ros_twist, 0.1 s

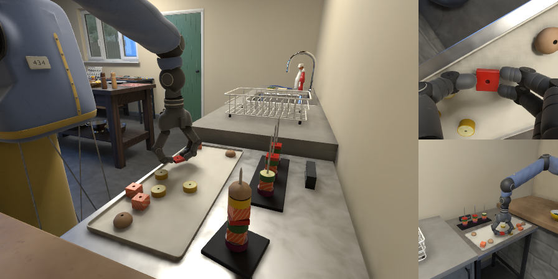R 649 -48 29, 2 0 -100, 62 78 1, 32, tips 0 -29 158, 15 26 160, -15 26 160. Camera 917 -664 340, -24 91 -34, 97 25 1

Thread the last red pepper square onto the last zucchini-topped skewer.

twist: {linear: {x: 0.097, y: -0.035, z: 0.192}, angular: {x: -0.04, y: 0.06, z: 0.40}}
gripper: {position: 0.016}
thumb: {thumb_x: 0.000, thumb_y: 0.010, thumb_z: -0.008}
index: {index_x: 0.000, index_y: 0.000, index_z: 0.000}
middle: {middle_x: 0.000, middle_y: 0.000, middle_z: 0.000}
